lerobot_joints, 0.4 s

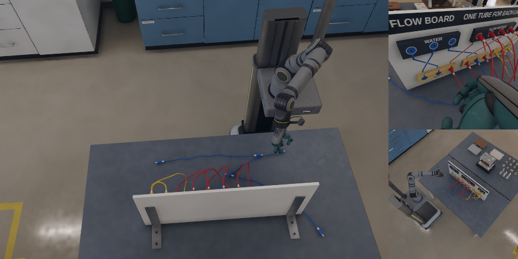R joints -47 28 -85 95 45 62 21, 509 -106 261, 15 52 -84, 53 -76 -38, 14, tips 14 21 90, 14 58 91, 5 36 63. Torso joints 572. Base. Camera 1230 -486 1574, -54 0 -84, 6 100 -3
{"j1.pos": -46.6, "j2.pos": 27.7, "j3.pos": -84.8, "j4.pos": 95.4, "j5.pos": 44.6, "j6.pos": 62.2, "j7.pos": 21.1, "grip.pos": 17, "thumb_x.pos": 14.2, "thumb_y.pos": 20.6, "thumb_z.pos": 90.3, "index_x.pos": 14.2, "index_y.pos": 57.7, "index_z.pos": 91.1, "middle_x.pos": 5.3, "middle_y.pos": 36.4, "middle_z.pos": 62.8, "t1.pos": 571.7, "forward.pos": 0.0, "left.pos": 0.0, "turn_left.pos": 0.0}

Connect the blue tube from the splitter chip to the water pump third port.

{"j1.pos": -18.9, "j2.pos": 21.1, "j3.pos": -62.9, "j4.pos": 110.3, "j5.pos": 62.5, "j6.pos": 66.7, "j7.pos": -27.2, "grip.pos": 17, "thumb_x.pos": 13.4, "thumb_y.pos": 20.3, "thumb_z.pos": 90.3, "index_x.pos": 14.2, "index_y.pos": 57.3, "index_z.pos": 91.1, "middle_x.pos": 5.3, "middle_y.pos": 36.4, "middle_z.pos": 62.5, "t1.pos": 571.7, "forward.pos": 0.0, "left.pos": 0.0, "turn_left.pos": 0.0}
